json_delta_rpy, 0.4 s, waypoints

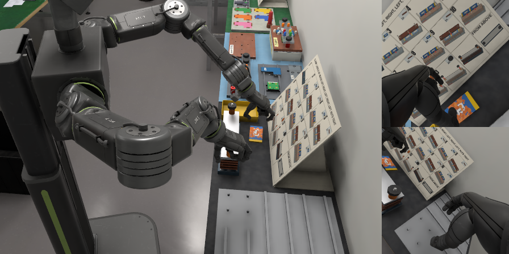R 441 -230 189, 0 0 -100, 100 -5 0, 55, tips 12 5 104, 20 73 106, 5 73 105, -9 34 55, -18 33 50. L 627 45 85, 0 0 -100, -93 37 1, 35, tips 13 -7 93, 13 -72 95, 5 -37 62, -8 -34 55, -18 -33 50. Base. Camera 205 -932 899, 14 76 -63, 98 -18 -1

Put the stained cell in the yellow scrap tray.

{"right": {"position": {"x": -0.6, "y": 0.8, "z": -0.2}, "rotation": {"roll": 0.0, "pitch": 0.0, "yaw": -0.1}, "thumb": {"thumb_x": 0.1, "thumb_y": 0.1, "thumb_z": 0.0}, "index": {"index_x": 0.5, "index_y": 0.4, "index_z": 0.0}, "middle": {"middle_x": 0.0, "middle_y": -0.1, "middle_z": 0.0}, "little": {"little_x": 0.2, "little_y": 0.0, "little_z": 0.1}}, "left": {"position": {"x": -1.6, "y": 1.8, "z": -92.1}, "rotation": {"roll": -0.3, "pitch": -0.2, "yaw": 3.7}, "thumb": {"thumb_x": -0.1, "thumb_y": 0.2, "thumb_z": 0.0}, "index": {"index_x": 0.0, "index_y": -0.1, "index_z": 0.0}, "middle": {"middle_x": 0.0, "middle_y": 0.0, "middle_z": 0.4}, "ring": {"ring_x": 0.0, "ring_y": 0.0, "ring_z": 0.3}, "little": {"little_x": 0.1, "little_y": -0.1, "little_z": 0.3}}, "base": {"forward": 0.1, "left": -0.1, "turn_left": 0.0}}
